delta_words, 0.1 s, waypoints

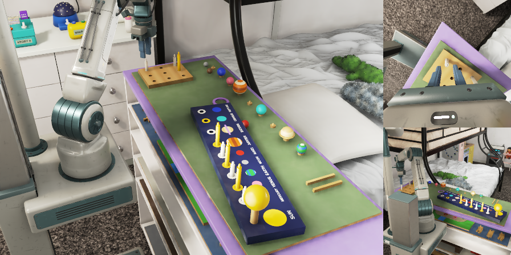R -188 654 1512, -1 100 -1, 46 1 89, 29. Base. Camera 754, -1 56 83, 100 1 0

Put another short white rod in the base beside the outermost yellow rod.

R down 40 B500500500
